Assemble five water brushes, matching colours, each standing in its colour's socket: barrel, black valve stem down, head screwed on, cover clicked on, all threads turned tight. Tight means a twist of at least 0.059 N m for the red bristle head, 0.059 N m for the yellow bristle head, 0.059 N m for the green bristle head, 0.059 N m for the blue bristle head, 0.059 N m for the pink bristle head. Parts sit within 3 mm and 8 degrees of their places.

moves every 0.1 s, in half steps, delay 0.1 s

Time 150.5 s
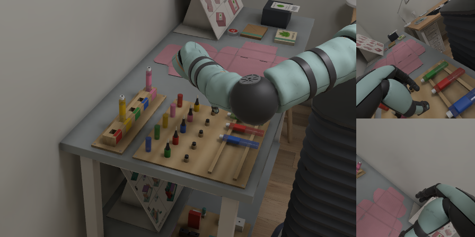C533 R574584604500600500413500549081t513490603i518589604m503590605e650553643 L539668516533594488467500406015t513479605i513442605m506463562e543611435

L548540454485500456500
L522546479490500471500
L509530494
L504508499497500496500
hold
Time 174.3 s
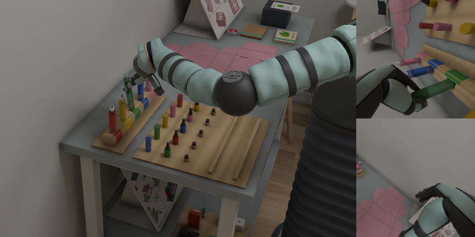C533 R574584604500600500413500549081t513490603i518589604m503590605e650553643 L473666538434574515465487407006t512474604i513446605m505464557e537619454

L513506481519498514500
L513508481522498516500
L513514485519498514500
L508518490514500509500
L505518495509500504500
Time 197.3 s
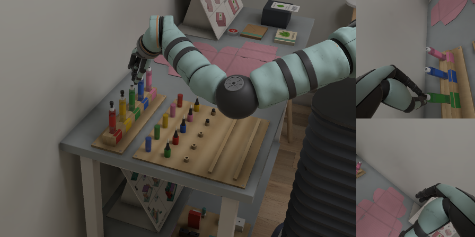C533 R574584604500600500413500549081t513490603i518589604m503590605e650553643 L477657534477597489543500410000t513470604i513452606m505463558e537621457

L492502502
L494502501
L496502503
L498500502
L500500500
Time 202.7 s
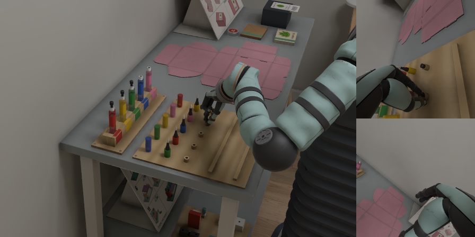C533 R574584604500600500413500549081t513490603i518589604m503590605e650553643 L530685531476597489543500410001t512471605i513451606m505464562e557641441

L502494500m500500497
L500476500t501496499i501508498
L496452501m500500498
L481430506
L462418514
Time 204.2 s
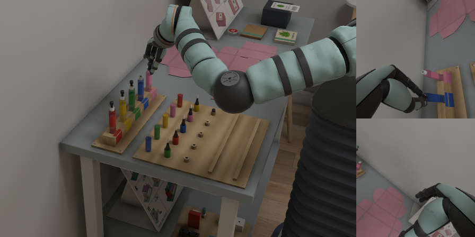C533 R574584604500600500413500549081t513490603i518589604m503590605e650553643 L485655547477597489543500410001t513472605i513454606m505464558e536622466

L483510506
hold
hold
L502498498
hold
L494498501
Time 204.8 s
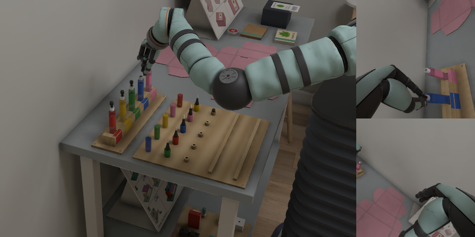C533 R574584604500600500413500549081t513490603i518589604m503590605e650553643 L483657548477597489543500410001t513472605i513454606m505464558e536623468

L488500502
L490502502i501505498m500500499
L494502501
L496502501
L498502500
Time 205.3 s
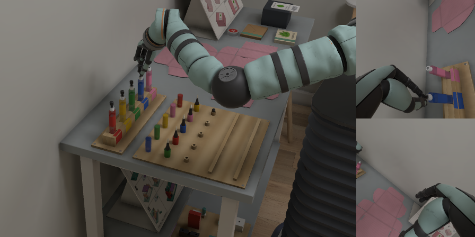C533 R574584604500600500413500549081t513490603i518589604m503590605e650553643 L480658549477597489543500410001t513472605i514454606m505464558e536623469

L500502500
L502502500
hold
hold
L502496498
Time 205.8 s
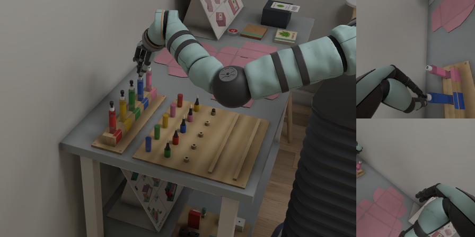C533 R574584604500600500413500549081t513490603i518589604m503590605e650553643 L480659549476596489543500410001t512472605i514454606m505464558e536623470

L502492498
L502492500
hold
hold
L502496498
Lt501496499i500504499
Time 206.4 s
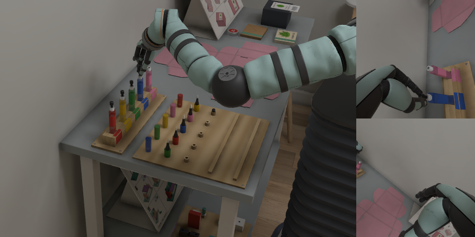C533 R574584604500600500413500549081t513490603i518589604m503590605e650553643 L480658549476597489543500410001t513472605i514454606m505464558e536622470

L504498497t500499500i500501500
Lt500501500i500499500
L504498499t500501500
L504498499t500502500i500498500
Lt500503500i500498500
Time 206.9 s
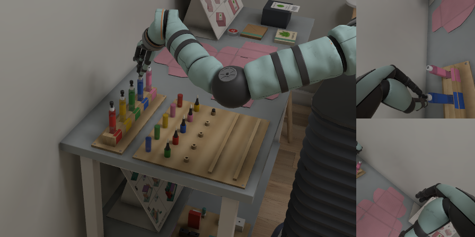C533 R574584604500600500413500549081t513490603i518589604m503590605e650553643 L480658549476597489543500410004t512474605i513452606m505464557e536623469

L504492499t500505500i499493500m500500501
L510474498t500506499i499490499m500500502
L525460495t500503499i499492499
L562478494m500500502
L598508488m500500502
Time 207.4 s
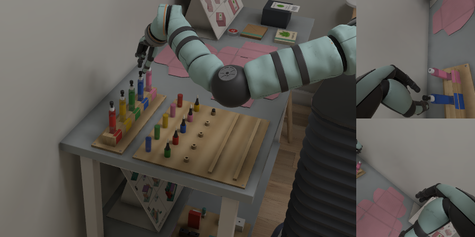C533 R574584604500600500413500549081t513490603i518589604m503590605e650553643 L484653548476596489543500410014t512479604i513443605m505464559e536622466

L618522486500500498500
L626528487m500500502
L628532488
L626538489
L616550491
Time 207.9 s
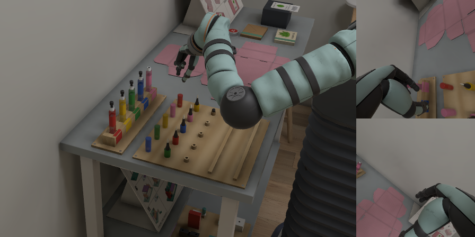C533 R574584604500600500413500549081t513490603i518589604m503590605e650553643 L516661545476596489543500410014t512479604i512442605m505464562e543631456

L601562494
L567566497
L533558500
L512534500
hold
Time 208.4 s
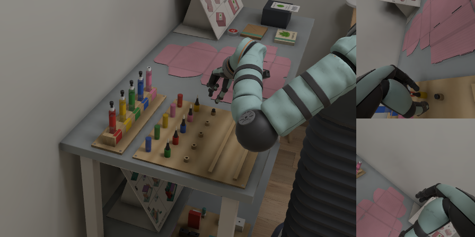C533 R574584604500600500413500549081t513490603i518589604m503590605e650553643 L535677545477597488543500410014t512479604i512442605m505464562e551642455

hold
hold
L502512498
L502528498
L500532500
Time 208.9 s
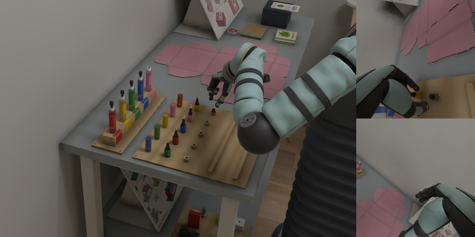C533 R574584604500600500413500549081t513490603i518589604m503590605e650553643 L535680545477597488543499410014t512479604i512442605m505464562e552643454

L500528500
L502516498
L502502500500502502500
L502498500
hold
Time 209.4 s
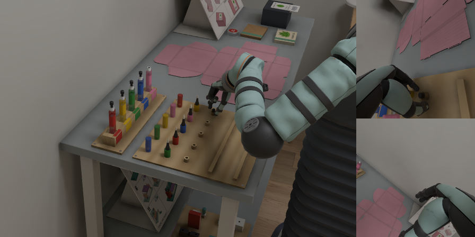C533 R574584604500600500413500549081t513490603i518589604m503590605e650553643 L535685545476596489542500409014t512479604i512442605m505464562e553644454

Lt500498500i500502500
Lt500496500i500504500
hold
Lt500496500i500504500
Lt500497500i500504500
Lt500497500i500504500
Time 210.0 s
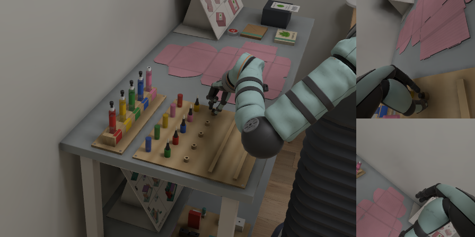C533 R574584604500600500413500549081t513490603i518589604m503590605e650553643 L535685545476596489542500409007t513474604i513447605m506464562e553644454

Lt500497500i500504500
Lt500497500i500504500
Lt500497500i500504500
Lt500496500
Lt501500500i500502500
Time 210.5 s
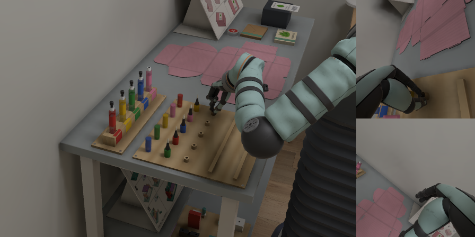C533 R574584604500600500413500549081t513490603i518589604m503590605e650553643 L535685545476596489542500409001t513471604i513451606m505464562e553644454

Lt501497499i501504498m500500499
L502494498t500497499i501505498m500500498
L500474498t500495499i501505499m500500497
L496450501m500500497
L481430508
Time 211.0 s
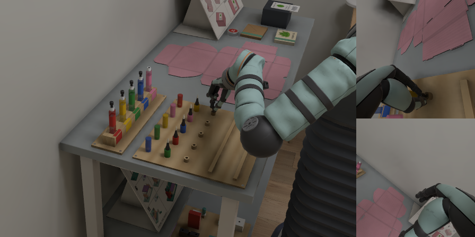C533 R574584604500600500413500549081t513490603i518589604m503590605e650553643 L534680545476597489542500409001t513471604i514452606m506464559e551642455

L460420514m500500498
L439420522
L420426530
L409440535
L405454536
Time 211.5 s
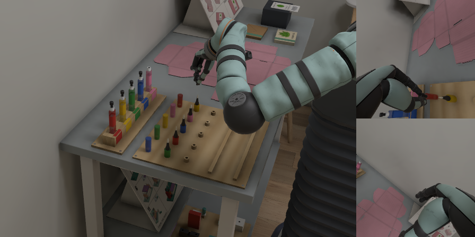C533 R574584604500600500413500549081t513490603i518589604m503590605e650553643 L516661552477597488542499409000t513470604i514453605m506463557e541631463

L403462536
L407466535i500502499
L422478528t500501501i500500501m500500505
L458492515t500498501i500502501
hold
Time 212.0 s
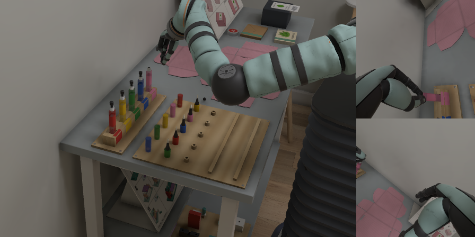C533 R574584605500600500413500549081t513490603i518589604m503590605e650553643 L494654560477597488542499409000t513467604i514455606m506464561e536623474

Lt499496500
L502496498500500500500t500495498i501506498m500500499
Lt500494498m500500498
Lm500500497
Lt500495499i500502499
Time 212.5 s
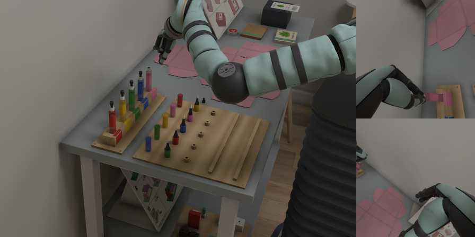C533 R574584604500600500413500549081t513490603i518589604m503590605e650553643 L494654560477597489542499409000t512467605i514458605m506464561e536623474

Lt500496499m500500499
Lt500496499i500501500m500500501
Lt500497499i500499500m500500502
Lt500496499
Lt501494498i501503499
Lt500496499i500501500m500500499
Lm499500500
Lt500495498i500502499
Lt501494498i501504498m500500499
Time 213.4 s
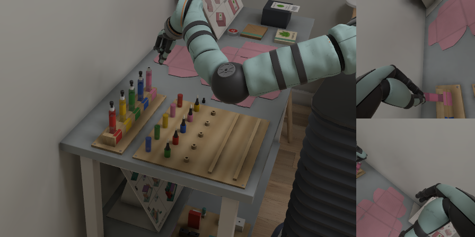C533 R574584604500600500413500549081t513490603i518589604m503590605e650553643 L494654560477597488542499409000t512466605i514457605m505464561e536623474

L514504499499500504500t501496499i501503499
L537520503495502513500t501502499i500497500m501500500
L558536505490504522500t500510500i499490501m500500502
L573546506489506527500t500512500i498487500
L581550508488506531500i499490500
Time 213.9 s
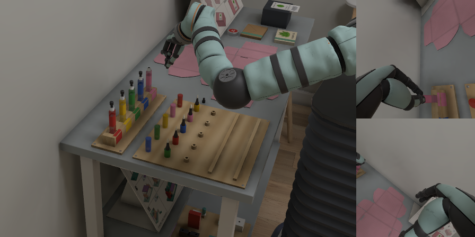C533 R574584604500600500413500549081t513490603i518589604m503590605e650553643 L503660560465592484541500409001t512471604i514451606m505464561e539630474

L584554510488504531500m500500501
L583554508488504531500
L581554508488506531500
L571550506489506527500t501500500
L552544504492504520500t500499500
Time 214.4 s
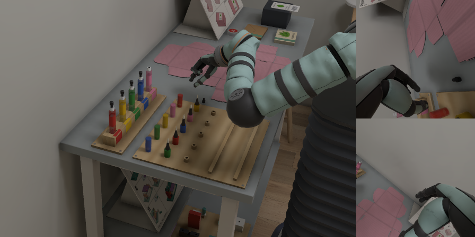C533 R574584604500600500413500549081t513490603i518589604m503590605e650553643 L524675563439576477536500407012t512478604i513444606m505464562e550644478

L531532502496502511500
L512514500499500504500
hold
hold
hold
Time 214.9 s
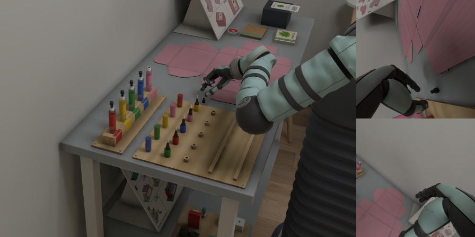C533 R574584604500600500413500549081t513490603i518589604m503590605e650553643 L529681563434571476535500406011t513477604i513444606m505464562e553647480

hold
hold
hold
L499498496
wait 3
L502510500
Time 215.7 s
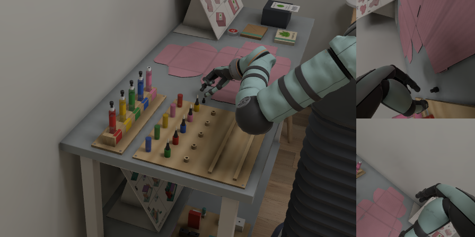C533 R574584604500600500413500549081t513490603i518589604m503590605e650553643 L529681563434571476535500406011t513477604i513444606m505464562e552646479

L502524502e499498506
L502526502
L502520500
L502516498500500498500
L502514498
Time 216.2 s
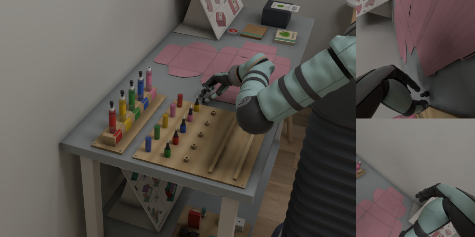C533 R574584605500600500413500549081t513490603i518589604m503590605e650553643 L529687564434571475535500406011t513477604i513444606m505464562e553647480

L502508498500500500500
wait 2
Lt500498500i499502500
Lt500495500i500504500
Li500505500
Lt500496500i500505500
